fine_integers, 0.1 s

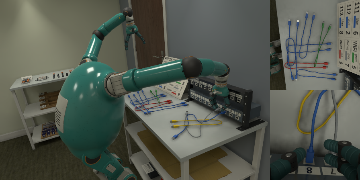R 563 -437 887, 10 8 -99, 0 100 8, 26, tips 0 -22 145, 12 21 146, -12 21 147. L 457 206 1235, 17 5 -98, 95 -27 15, 126, tips 0 75 145, 12 -74 147, -12 -74 147. Base. Camera -340 -1006 1413, 49 80 -35, 82 -56 -11
56282,-43718,88678,82,30432,1224,2582,0,-2204,14544,1152,2071,14636,-1151,2105,14663,45680,20608,123489,24442,18521,2644,12610,0,7514,14544,1151,-7403,14656,-1151,-7404,14656,0,0,0

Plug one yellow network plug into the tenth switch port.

53803,-40618,89875,-2323,30656,1144,2640,0,-2230,14539,1152,2111,14632,-1151,2145,14659,45693,20616,123475,24442,18521,2647,12610,0,7514,14544,1152,-7403,14656,-1152,-7404,14656,1,0,1
